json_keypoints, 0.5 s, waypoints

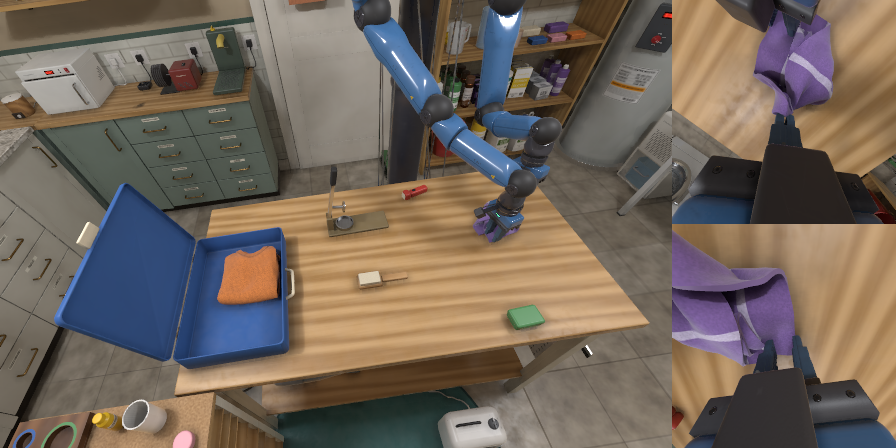R 608 73 22, -4 0 -100, 97 25 -4, 25. L 512 181 77, 18 -10 -98, -87 -48 -11, 2. Base. Camera 1171 -445 837, -66 2 -75, 13 99 -8
{"right": {"points": [612.4, 73.6, 141.8, 586.3, 67.7, 22.6, 629.8, 78.9, 21.0]}, "left": {"points": [491.3, 193.7, 194.5, 502.9, 175.9, 75.9, 522.0, 186.3, 78.2]}, "base": [0.0, 0.0, 0.000]}

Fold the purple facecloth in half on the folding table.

{"right": {"points": [611.7, 73.1, 136.7, 585.7, 67.0, 17.6, 629.1, 78.2, 16.0]}, "left": {"points": [491.7, 193.8, 194.1, 503.8, 176.3, 75.6, 521.8, 186.1, 77.7]}, "base": [0.0, -0.1, 0.000]}
